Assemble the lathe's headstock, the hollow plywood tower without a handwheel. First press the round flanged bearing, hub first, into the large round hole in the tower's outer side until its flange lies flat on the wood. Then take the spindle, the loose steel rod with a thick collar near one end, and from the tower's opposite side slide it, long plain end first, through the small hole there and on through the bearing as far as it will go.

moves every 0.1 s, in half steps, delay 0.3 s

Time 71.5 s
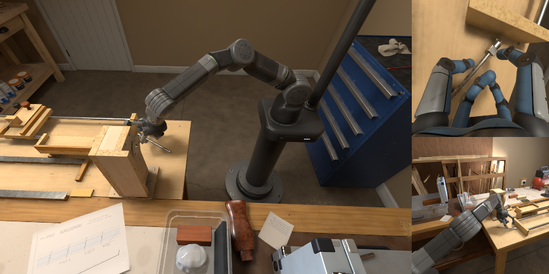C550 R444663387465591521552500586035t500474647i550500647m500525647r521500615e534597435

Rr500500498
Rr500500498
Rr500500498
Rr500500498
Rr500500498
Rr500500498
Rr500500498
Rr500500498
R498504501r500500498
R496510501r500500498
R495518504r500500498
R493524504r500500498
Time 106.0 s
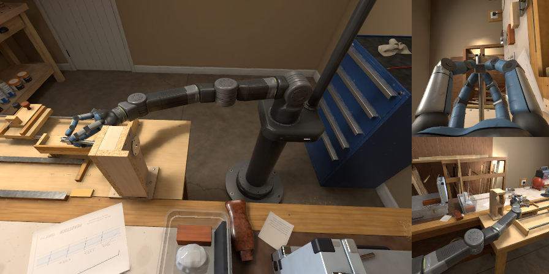C550 R398624351437492423556564447022t500477645i521501646m501515645r486500645e525634427

R528498488499488498500
R521498494
R516500498500496500500
hold
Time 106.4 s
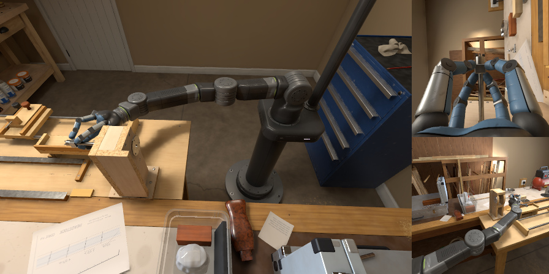C550 R403624348445492417561564453022t500477645i521501646m501515645r486500645e524634430

hold
hold
hold
hold
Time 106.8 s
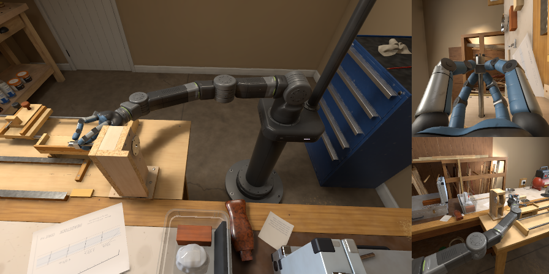C550 R405624348447492416562564455022t500477645i521501646m501515645r486500645e524634434

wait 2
R504498501498500501500
R507496502499502502500
R509498504
R511498503
hold
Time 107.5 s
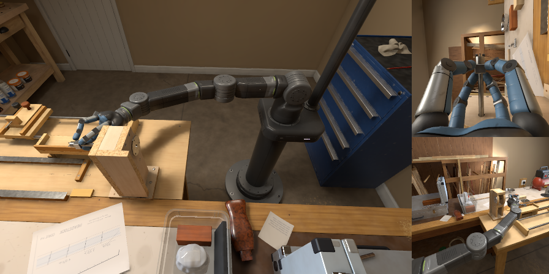C550 R406624347447491415562564455022t500477645i521501646m501515645r486500645e524634434

R509498502
R506498500500502500500t500518490i482488490m489485491r514504493
R505500503
R505500503500504500500
